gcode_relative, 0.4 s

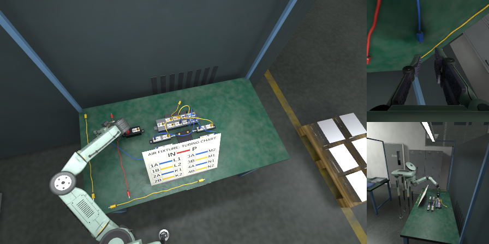R 838 62 79, 32 63 -71, -65 69 32, 27. Base. Camera 294 -223 1189, 39 -19 -90, -28 -96 8

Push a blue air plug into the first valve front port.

G91 G1 X1.9 Y2.9 Z-10.5 A3.1 B-0.3 C-1.0 S27.0
